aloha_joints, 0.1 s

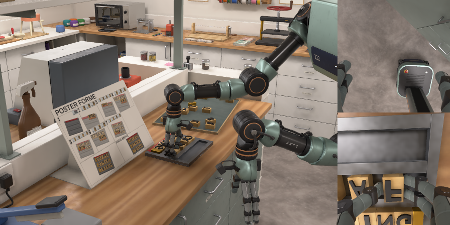R joints 36 1 53 1 -90 -53, 599 -249 23, -2 -1 -100, 61 79 -1, 25, tips 0 -22 145, 12 21 146, -12 20 147. L joints 17 8 96 8 -114 91, 498 282 106, 0 0 -100, 0 -100 0, 126, tips 0 75 145, 12 -74 147, -12 -74 147. Torso joints 846. Base. Camera 865 1232 760, -15 -92 -36, -99 16 0
[0.305, 0.141, 1.684, 0.148, -1.987, 1.588, 1.00, 0.000, 0.075, 0.145, 0.012, -0.074, 0.147, -0.012, -0.074, 0.147, 0.635, 0.018, 0.918, 0.009, -1.566, -0.928, 0.20, 0.000, -0.022, 0.145, 0.012, 0.021, 0.146, -0.012, 0.020, 0.147, 0.846, 0.000, 0.000, 0.000]

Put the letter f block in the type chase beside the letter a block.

[0.304, 0.141, 1.686, 0.148, -1.988, 1.589, 1.00, 0.000, 0.075, 0.145, 0.012, -0.074, 0.147, -0.012, -0.074, 0.147, 0.610, 0.038, 0.957, 0.028, -1.586, -0.939, 0.08, 0.000, -0.012, 0.142, 0.012, 0.014, 0.144, -0.012, 0.012, 0.144, 0.846, 0.000, 0.000, 0.000]
